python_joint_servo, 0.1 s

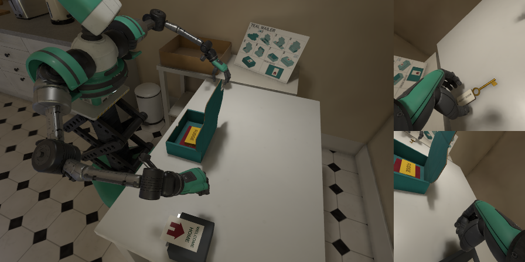R joints 62 49 -34 69 95 -72 -53, 631 -317 871, 10 14 -99, 57 80 17, 0, tips 21 44 80, 17 48 124, 6 43 74, -10 40 66, -22 39 60. L joints 80 95 -87 101 83 -35 7, 485 489 798, -1 1 -100, -100 5 1, 56, tips 15 -11 124, 21 -82 125, 4 -82 125, -13 -82 122, -27 -85 110. Torso joints 188. Base. Camera 758 -655 1476, -25 68 -69, 94 35 1
right.servo_j([1.091, 0.863, -0.593, 1.197, 1.652, -1.256, -0.929])
right.gripper.move(0.000)
right.move_thumb(0.021, 0.044, 0.080)
right.move_index(0.017, 0.048, 0.124)
right.move_middle(0.006, 0.043, 0.074)
right.move_ring(-0.010, 0.040, 0.066)
right.move_little(-0.022, 0.039, 0.060)
left.servo_j([1.394, 1.656, -1.527, 1.768, 1.451, -0.607, 0.125])
left.gripper.move(0.056)
left.move_thumb(0.015, -0.011, 0.124)
left.move_index(0.021, -0.082, 0.125)
left.move_middle(0.004, -0.082, 0.125)
left.move_ring(-0.013, -0.082, 0.122)
left.move_little(-0.027, -0.085, 0.110)
torso.move(0.188)
base.move(0.000, 0.000, 0.000)

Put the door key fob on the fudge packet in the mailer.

right.move_thumb(0.022, 0.045, 0.081)
right.move_index(0.017, 0.048, 0.125)
right.move_ring(-0.010, 0.040, 0.067)
left.servo_j([1.391, 1.653, -1.529, 1.766, 1.450, -0.601, 0.127])
left.move_thumb(0.015, -0.012, 0.124)
left.move_middle(0.004, -0.083, 0.126)
